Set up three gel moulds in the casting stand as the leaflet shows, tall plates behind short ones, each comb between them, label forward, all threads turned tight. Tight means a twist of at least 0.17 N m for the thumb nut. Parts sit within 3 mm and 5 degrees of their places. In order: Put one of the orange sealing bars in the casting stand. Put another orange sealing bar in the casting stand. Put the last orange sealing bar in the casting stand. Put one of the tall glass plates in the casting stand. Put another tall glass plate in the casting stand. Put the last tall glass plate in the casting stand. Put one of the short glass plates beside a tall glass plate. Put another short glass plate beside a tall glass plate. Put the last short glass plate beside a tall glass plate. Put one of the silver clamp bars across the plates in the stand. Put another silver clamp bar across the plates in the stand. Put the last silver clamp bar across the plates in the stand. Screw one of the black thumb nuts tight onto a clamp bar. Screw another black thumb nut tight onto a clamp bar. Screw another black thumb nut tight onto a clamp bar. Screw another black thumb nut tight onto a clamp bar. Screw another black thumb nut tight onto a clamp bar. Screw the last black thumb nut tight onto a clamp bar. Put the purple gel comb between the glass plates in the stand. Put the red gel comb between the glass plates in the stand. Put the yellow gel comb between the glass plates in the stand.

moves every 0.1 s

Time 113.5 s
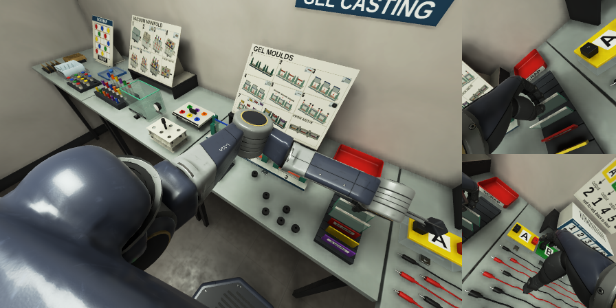C549 R637606261500600500560500580096t515488623i521606624m504606625r487607622l472604602e609595174 L598634313501600500439500421000t515459624i524447625m506447625r490459559l479460554e512575330 E537549

L486488510
L475489520501500500500
L465487529501500501500r499499499l500499499e466492522
L458486534501500501500e459488523
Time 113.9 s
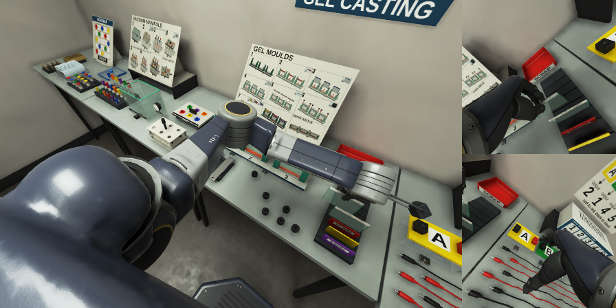C549 R637606261500600500560500580096t515488623i521606624m504606625r487607622l472604602e609595174 L588629321500600501439501421000t515459624i524447625m506447625r490458557l479460552e502573337 E537549

L455485535501500501500e453491521
L454485535501499501500e451493517
L454485535502499502500e449490514
L454484535e450488509
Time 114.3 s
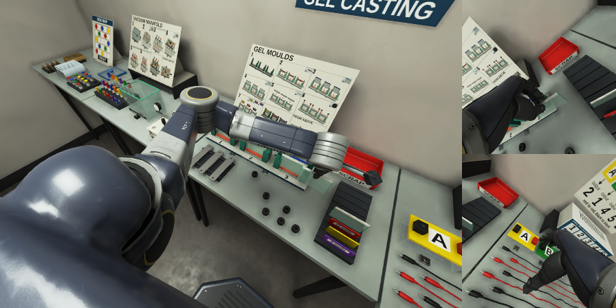C549 R637606261500600500560500580096t515488623i521606624m504606625r487607622l472604602e609595174 L568623337499600503440502420000t515459624i524447625m506447625r490458557l478459552e480568345 E537549

L455484535501500501500e447491505
L455486537501500501500e449492500
L455488538502499502500e449492497
L457492540e454495493
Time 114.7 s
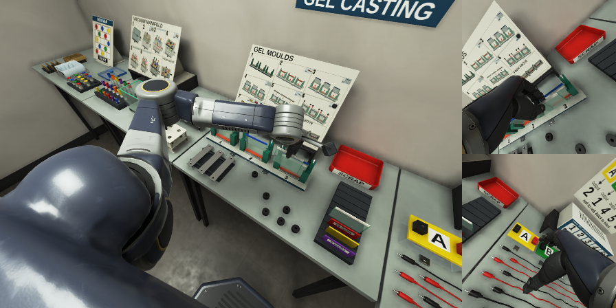C549 R637606261500600500560500580096t515488623i521606624m504606625r487607622l472604602e610595174 L548617353497600505440502420000t515459624i524447625m506447625r490458557l478459552e456565345 E537549

L460495542501500501500e457496491
L462498544501500501500e463499489
L464500541501499501500e469502489
L471500533501499501500e477501491
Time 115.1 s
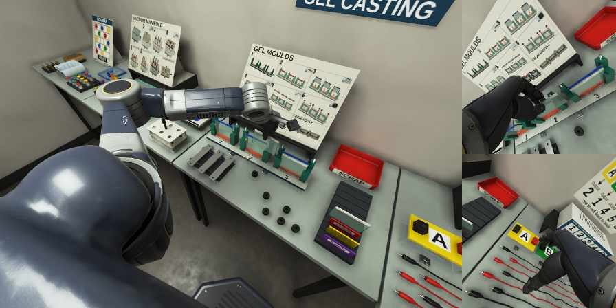C549 R637606261500600500560500580096t515488623i521606624m504606625r487607622l472604602e610595174 L532615372495600507441503420000t515459624i524447625m506447625r490458557l478459552e439564341 E537549

L479501523e486501494
L489499513
hold
L500499499501500500500
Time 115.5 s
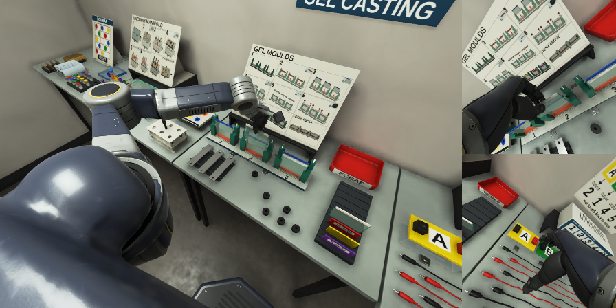C549 R637606261500600500560500580096t515488623i521606624m504606625r487607622l472604602e610595174 L526616379495600507441503420000t515459624i524447625m506447625r490458557l478459552e435564339 E537549

hold
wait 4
L500500499
hold
hold
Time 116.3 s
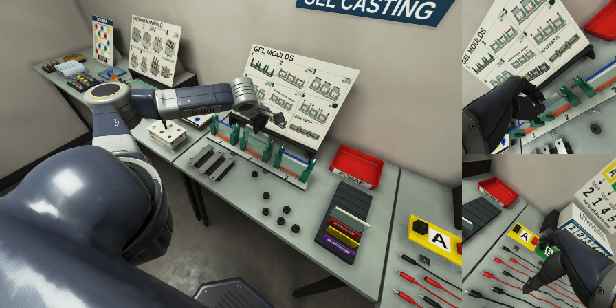C549 R637606261500600500560500580096t515488623i521606624m504606625r487607622l472604602e610595174 L526616378495600508441503420000t515459624i524447625m506447625r490458557l478459552e435564339 E537549

hold
L500500500
L501502501
L501503502
L501503503
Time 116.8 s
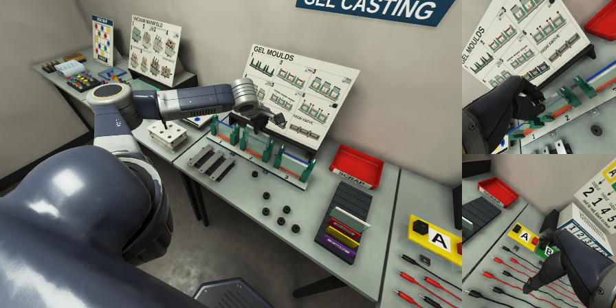C549 R637606261500600500560500580096t515488623i521606624m504606625r487607622l472604602e610595174 L527617379495600508441503420000t515459624i524447625m506447625r490458557l478459552e436565339 E537549

L501504502
L500505500
L500504500
L500503501
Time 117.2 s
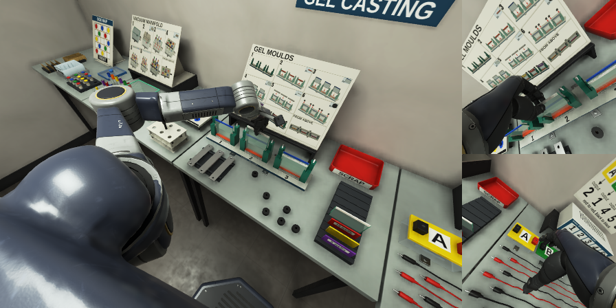C549 R637606261500600500560500580096t515488623i521606624m504606625r487607622l472604602e610595174 L527619380495600508441503420000t515459624i524447625m506447625r490458557l478459552e436566339 E537549

L500504501
L500504500
L500504499
L500503498
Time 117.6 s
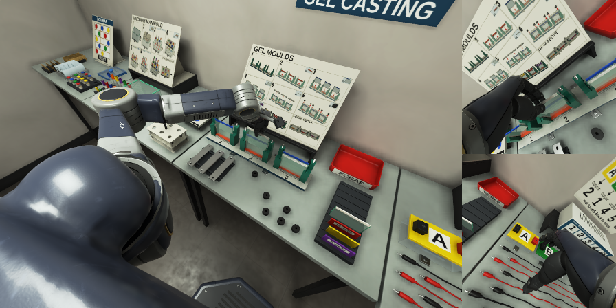C549 R637606261500600500560500580096t515488623i521606624m504606625r487607622l472604602e610595174 L528621380495600508441503420000t515459624i524447625m506447625r490458557l478459552e437567339 E537549

L501501498499500499500
L499501499498501497500
L497502501497500496500
L496503502497500496500
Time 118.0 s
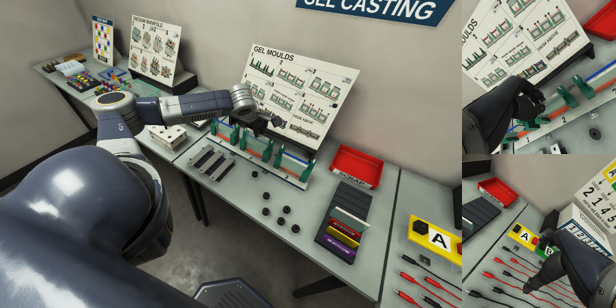C549 R637606261500600500560500580096t515488623i521606624m504606625r487607622l472604602e610595174 L527622380499600504441503420000t515459624i524447625m506447625r490458557l478459552e435569339 E537549

L496503502498500497500
L497502501499500498500
hold
hold
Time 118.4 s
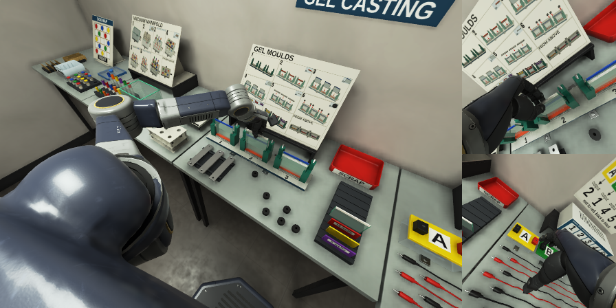C549 R637606261500600500560500580096t515488623i521606624m504606625r487607622l472604602e610595174 L527623381501600503441503420000t515459624i524447625m506447625r490458557l478459552e434571338 E537549

L499503499e499499500
L498507499500500499500e498501499
L498507499
L499505499t500490496i499505498m500506497r500499499l500499499
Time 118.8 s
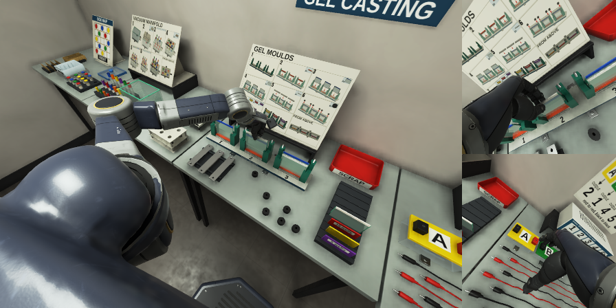C549 R637606261500600500560500580096t515488623i521606624m504606625r487607622l472604602e610595174 L526626381502600503441503420000t515459624i524447625m506447625r490458556l478459551e433571337 E537549

Lt500497499i500502500m500502499l500499500
Lt500501500i500499500m500499500r500501500l500501500
Lt500502500i500498500m500497500r500501501l500501501
Lt500502500i500496500m500496501
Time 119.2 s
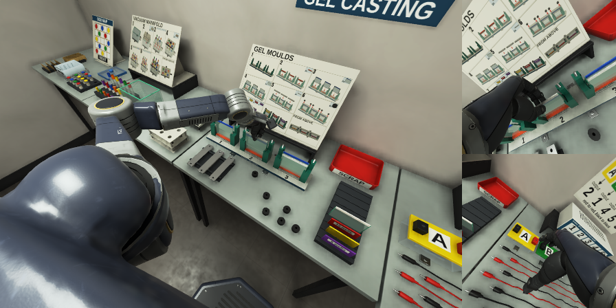C549 R637606261500600500560500580096t515488623i521606624m504606625r487607622l472604602e610595174 L526626381502600503441504420001t515462624i524445625m506446624r490458557l478459552e433572337 E537549

Lt500503500i500495500m500495501
Lt500505500i500495500m500492501r500501504l501501503
Lt500505500
Li500498500m500497500
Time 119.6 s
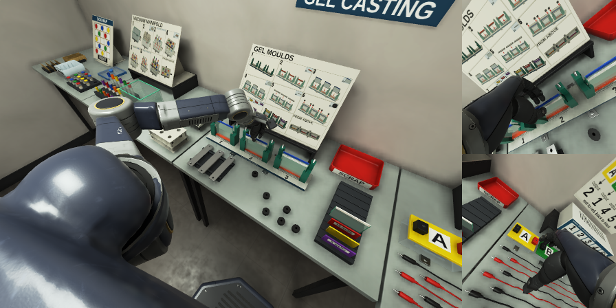C549 R637606261500600500560500580096t515488623i521606624m504606625r487607622l472604602e610595174 L526626381502600503441503420013t515467624i524440625m506438625r490459560l478460555e433572337 E537549

Lr500499504l501502503
Lm500501500r500500504
Lr500499503l501501502
L500497499r500500502l500500501
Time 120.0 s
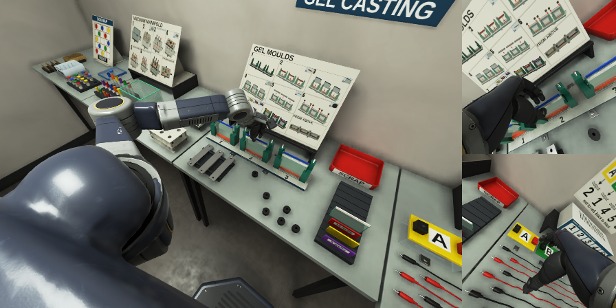C549 R637606261500600500560500580096t515488623i521606624m504606625r487607622l472604602e610595174 L526626381502600503441503420014t515467624i524439625m506439625r490459564l479462557e433572337 E537549

L501492497l500500501
L505490490l500499501
L512492480r500501501
L519494469l500499501
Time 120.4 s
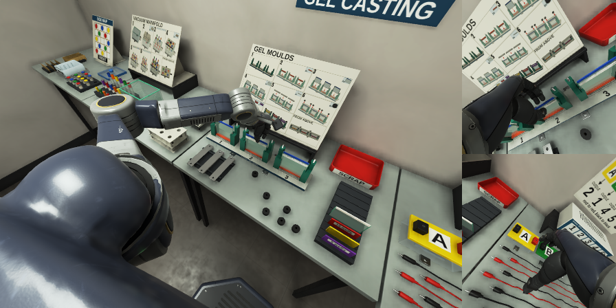C549 R637606261500600500560500580096t515488623i521606624m504606625r487607622l472604602e610595174 L531623375502600503441504420014t515467624i524439625m506439625r490460566l479461559e435571338 E537549

L525494459e522495510
L530496455499500501500e528496512
L533498455e537501512
L536501457499501500500e543503511
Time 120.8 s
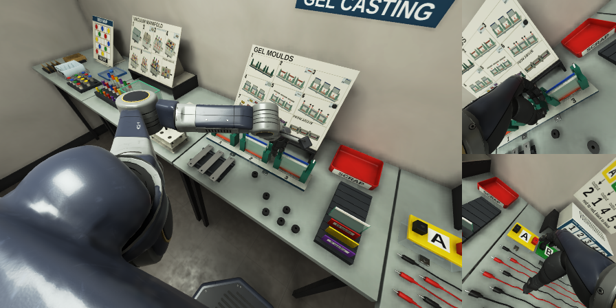C549 R637606261500600500560500580096t515488623i521606624m504606625r487607622l472604602e610595174 L544622356501600502440502420014t515468624i524439625m506439625r490460566l478461559e447571343 E537549

L538504458e546502510
L538505460e551504506
L539505461e553505502
L539506460e554505498
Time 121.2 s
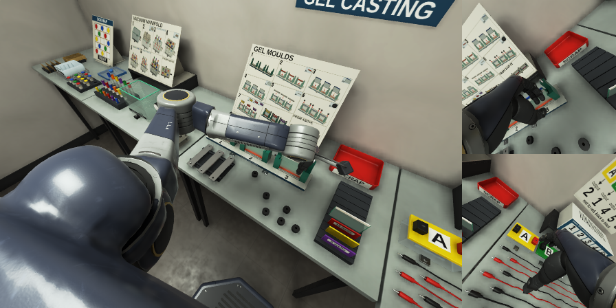C549 R637606261500600500560500580096t515488623i521606624m504606625r487607622l472604602e610595174 L562624338501600501440502420014t515467624i524439625m506439625r490460566l478461559e468572346 E537549

L538506460499501501500e556503493
L538505460e554504489
L538505459e553506484
L537505460e550503481
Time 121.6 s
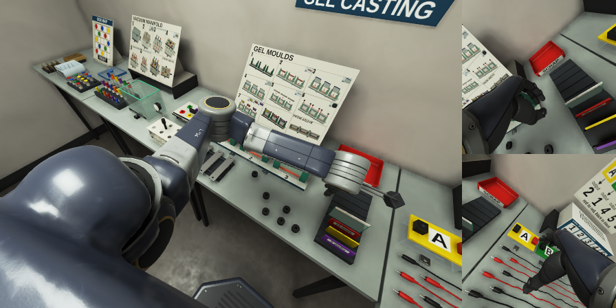C549 R637606261500600500560500580096t515488623i521606624m504606625r487607622l472604602e609595174 L579627320500600500439500421014t515468624i524439625m506439625r490460566l479461559e492574341 E537549

L536504461e548502477
L531503465e540503477
L523503472e529502481
L514501482
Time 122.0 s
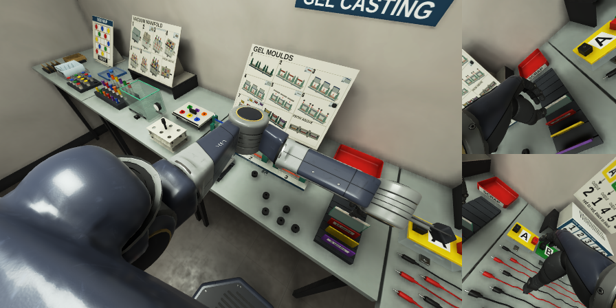C549 R637606261500600500560500580096t515488623i521606624m504606625r487607622l472604602e609595174 L592629307500600500439500421014t515468624i524439625m506439625r490460566l479461559e510574332 E537549

L506500492
L500499499
hold
hold
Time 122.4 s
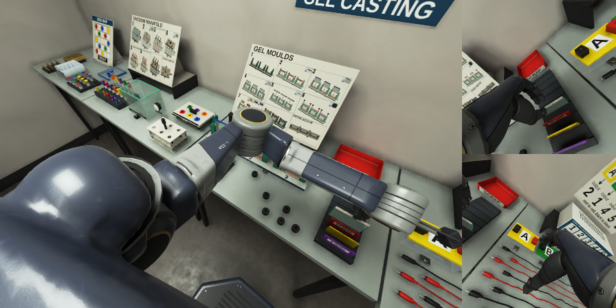C549 R637606261500600500560500580096t515488623i521606624m504606625r487607622l472604602e609595174 L593629306500600500439500421014t515468624i524439625m506439625r490460566l479461559e512574330 E537549

hold
L499499500499500500500
hold
L498499501
hold
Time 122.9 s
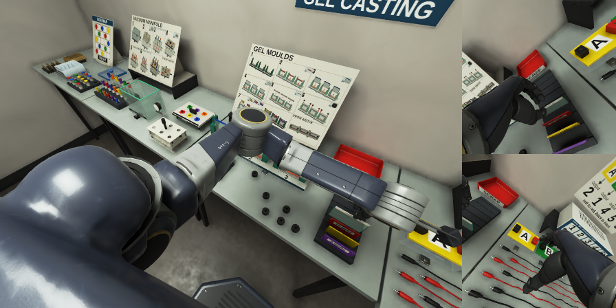C549 R637606261500600500560500580096t515488623i521606624m504606625r487607622l472604602e609595174 L593629306500600499439499421014t515468624i524439625m506439625r490460566l479461559e512574331 E537549

hold
hold
L499508501501500500500
L499516501
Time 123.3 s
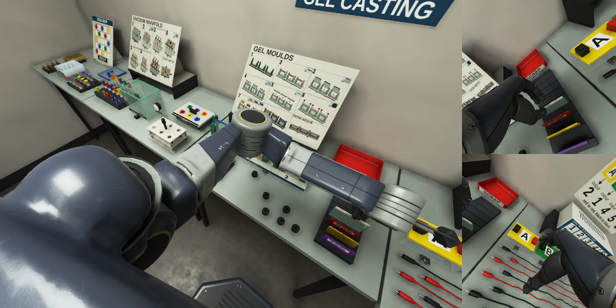C549 R637606261500600500560500580096t515488623i521606624m504606625r487607622l472604602e609595174 L593631306500600500439500421014t515467624i524439625m506439625r490460566l479461559e512575330 E537549

L499517501
L499515500t500496500i500503500m500504500
L499512500t500495500i500504500m500505500
L499508500t500495500i500504500m500505500
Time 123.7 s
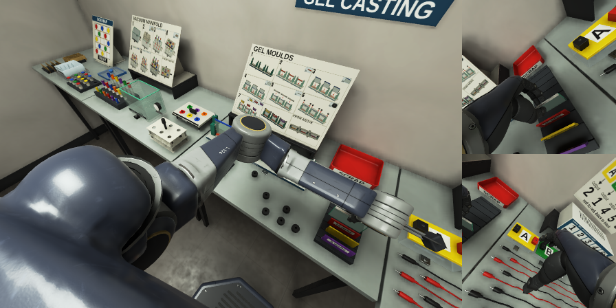C549 R637606261500600500560500580096t515488623i521606624m504606625r487607622l472604602e609595174 L593637307500600500439500421006t515464624i524442625m506443625r490460566l479461559e512579330 E537549

L499504500t500495500i500504500m500505500e500500500
Lt500496500i500504500m500505500e501497500
Lt500495500i500505500m500505500
Lt500500499i500505500m500501499
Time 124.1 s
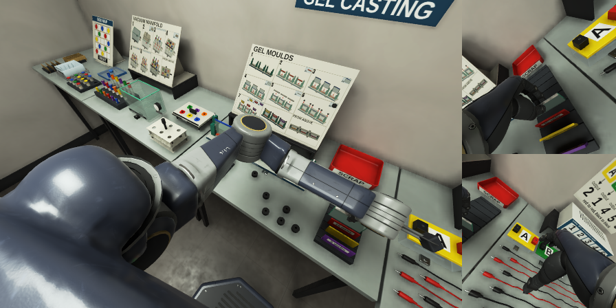C549 R637606261500600500560500580096t515488623i521606624m504606625r487607622l472604602e609595174 L593638307500600500439500421000t515461625i524447626m507447626r490460566l479461559e512579330 E537549

Lt501493498i499501499m499503498
Lt501487495i498502498m499505497r500500497l500500498
Lt502483494i498504498m499507497l501500497
Lt502485495i499506498r500500497
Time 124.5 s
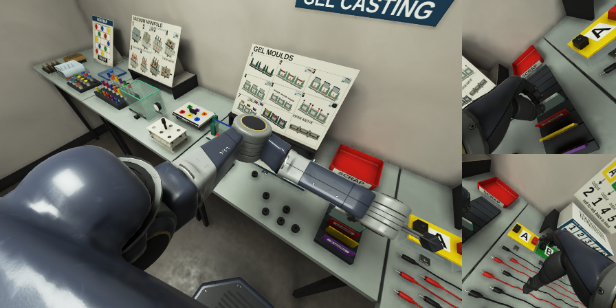C549 R637606261500600500560500580096t515488623i521606624m504606625r487607622l472604602e609595174 L593638307500600500439500421000t515459624i523446625m506447626r490460563l479461557e512579330 E537549

L498497499t502486495r500500497l501499498
L498489499m500508496r500500497l501499498
L498482501t501487495r500500497l500500498
L493484505r500500497l500500498
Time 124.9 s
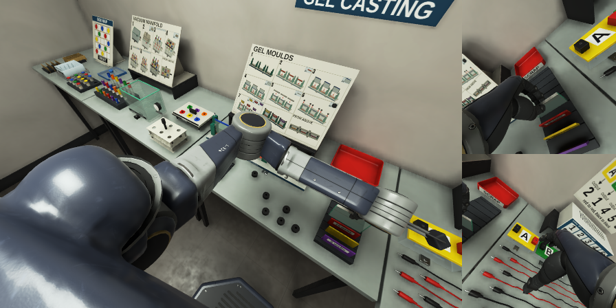C549 R637606261500600500560500580096t515488623i521606624m504606625r487607622l472604602e609595174 L593633307500600500439500421000t515459624i524447625m507447626r490460560l479460554e512577330 E537549

L486488511
L476489522r500499498l500499498e475494518
L466488531501500500500e464492523
L459487536e455491524
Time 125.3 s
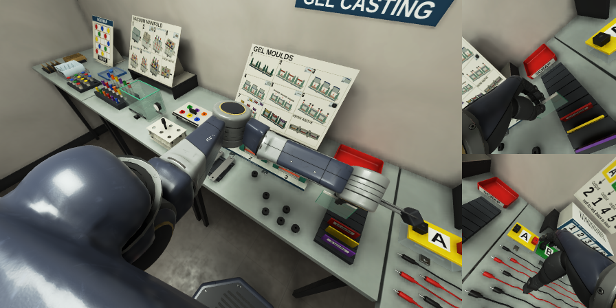C549 R637606261500600500560500580096t515488623i521606624m504606625r487607622l472604602e609595174 L581629318500600501439501421000t515459624i524447625m507447626r490459558l479459552e501575337 E537549

L456486538501499501500m499507496r499499499l500499499e450491522
L455487539e448493517
L456488539501500501500e445493513
L456488539501500501500r500499499e445493508
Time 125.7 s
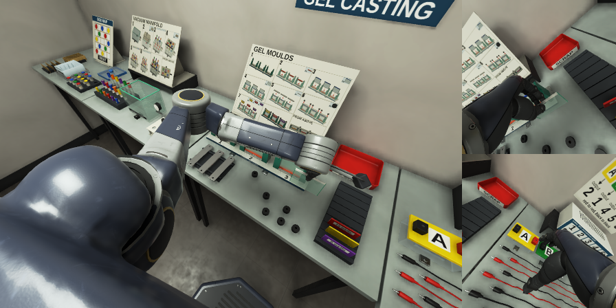C549 R637606261500600500560500580096t515488623i521606624m504606625r487607622l472604602e609595174 L562623335499600503440501420000t515459624i524447625m506447625r490459557l478458551e477571345 E537549

L455489539e444493503
L455490539501500501500e445493498
L455490539e445492494
L455491539501499501500e448493490
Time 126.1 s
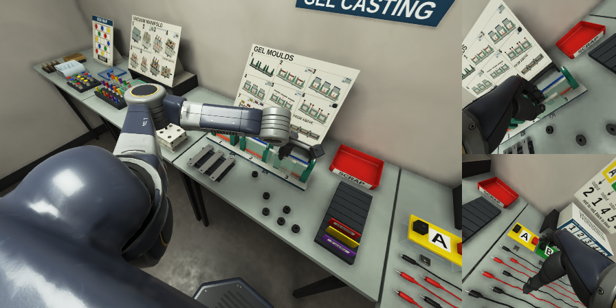C549 R637606261500600500560500580096t515488623i521606624m504606625r487607622l472604602e610594174 L542618352498600504440502420000t515459624i524447625m506447625r490458556l478458551e452567345 E537549

L455492539501499501500e451496486
L455493539501500501500e454496483
L455495540501500501500e461496482
L456496540e464497481
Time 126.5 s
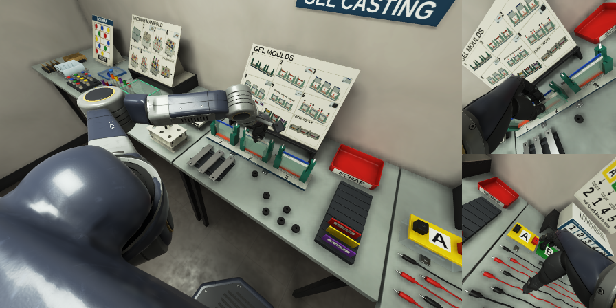C549 R637606261500600500560500580096t515488623i521606624m504606625r487607622l472604602e610595174 L523616370497600505440502420000t515459624i524447625m506447625r490458556l478458551e432566337 E537549

L457497541501499501500e472499483
L457498542e476500484
L458499542501500501500e481502486
L460499542e489503491
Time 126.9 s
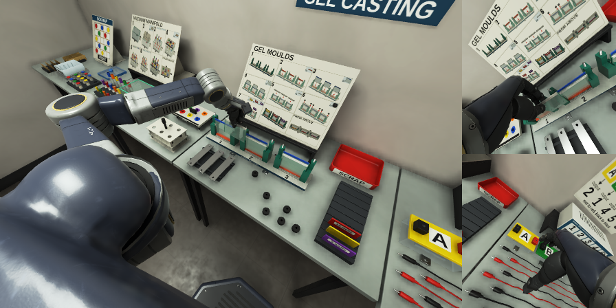C549 R638605261500600500560500580096t515488623i521606624m504606625r487607622l472604602e610595174 L504615389496600506441502419000t515459624i524447625m506447625r490458556l478458551e421566330 E537549

L464500540501500500500e493503494
L471501533e497505497
L479501523501500501500e499502499
L489500511501500501500
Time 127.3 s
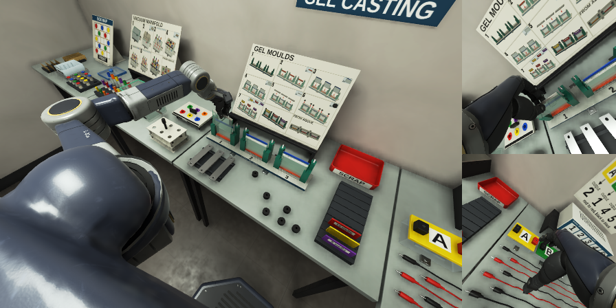C549 R638605261500600500560500580096t515488623i521606624m504606625r487607622l472604602e610594174 L492616402495600507441503419000t515459624i524447625m506447625r490458556l478458551e419567328 E537549

hold
hold
L500499499
hold
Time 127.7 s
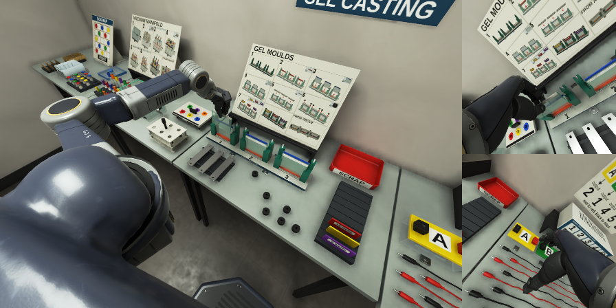C549 R637605261500600500560500580096t515488623i521606624m504606625r487607622l472604602e610594174 L492616403495600508441503419000t515459624i524447625m506447625r490458556l478458551e419567328 E537549

L501501501501501499500
L503502502
L503502502501502499500
L503502502502502499500
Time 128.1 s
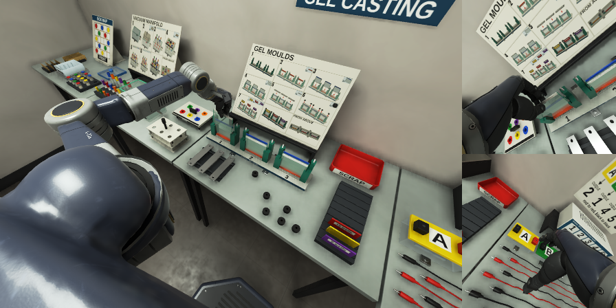C549 R637605261500600500560500580096t515488623i521606624m504606625r487607622l472604602e610594174 L493617404497600509439505421000t515459624i524447625m506447625r490458556l478458551e419568328 E537549

L501503501
L500504500
L500504500
L501504500
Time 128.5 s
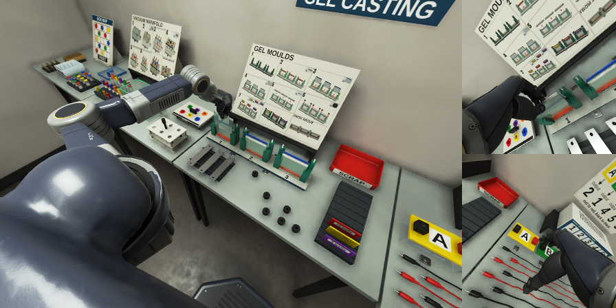C549 R637605261500600500560500580096t515488623i521606624m504606625r487607622l472604602e610594174 L494619405497599510439506421000t515459624i524447625m506447625r490458556l478458551e420570328 E537549

L501504500
L500504500
L500504499
L501502498500501499500
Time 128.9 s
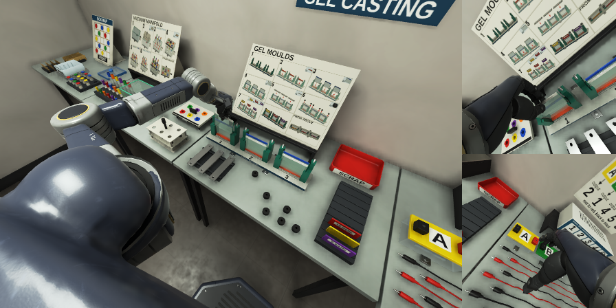C549 R637605261500600500560500580096t515488623i521606624m504606625r487607622l472604602e610594174 L494621405497599510439506421000t515459624i524447625m506447625r490458556l478458551e420571328 E537549

L501501498499501498500
L499501499498500497500
L497502501497500496500
L496503502497500496500i498506497m499506497r500499499
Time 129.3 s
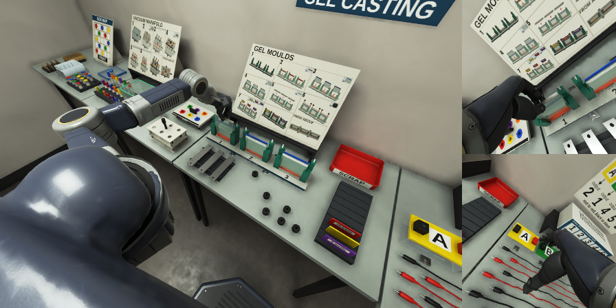C549 R637605261500600500560500580096t515488623i521606624m504606625r487607622l472604602e610594174 L494622405502600506439506421000t515459624i524447625m506447625r490458556l478458551e420573328 E537549

L496503501498500497500
L498501500499500498500
hold
hold
hold
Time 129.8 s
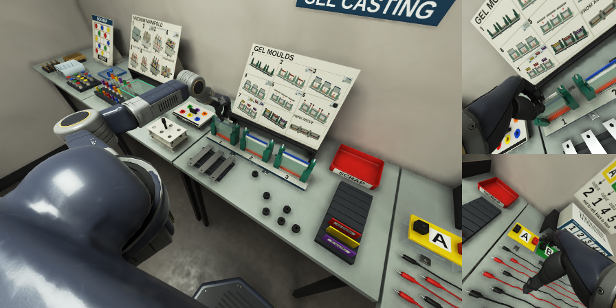C549 R637605261500600500560500580096t515488623i521606624m504606625r487607622l472604602e610594174 L493623405504600505439507421000t515459624i523446625m506447625r490457556l478458551e420575327 E537549

hold
hold
L500500498
hold
L500499499
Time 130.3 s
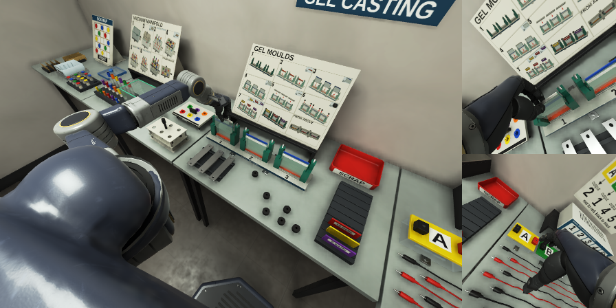C549 R637605261500600500560500580096t515488623i521606624m504606625r487607622l472604602e610594174 L494623405504600505439507421000t515459624i523446625m506447625r490457556l478458551e420575327 E537549

hold
hold
L499503499
L498506499500500499500
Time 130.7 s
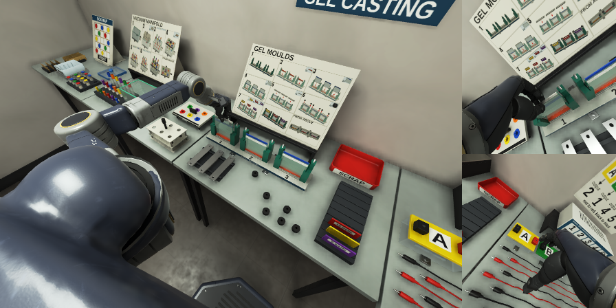C549 R637605261500600500560500580096t515488623i521606624m504606625r487607622l472604602e610594174 L493624405504600505439507421000t515459624i523446625m506447625r490457556l478458551e420575327 E537549

L498507500
L499505499t500490497i499505498m500505498
Lt500497499i500502499m500502499
L500499499t500501500i500499500m500499500
